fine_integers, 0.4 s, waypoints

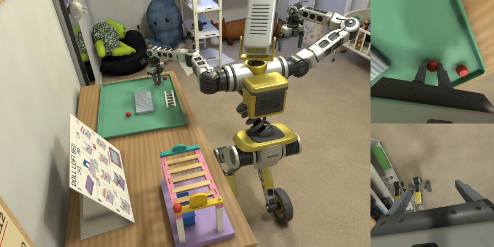R 320 -338 220, 0 0 -100, 0 -100 0, 110. L 562 415 23, 0 0 -100, 63 -77 0, 25. Base. Camera -1104 559 913, 79 -14 -60, -23 -97 -8
32029,-33826,22044,31415,-23,4,11000,56235,41545,2335,29559,10574,-56,2527,0,0,0

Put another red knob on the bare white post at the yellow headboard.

32029,-33825,22045,31414,-23,5,11000,54261,41429,6835,28669,12775,-35,24,-61,0,0
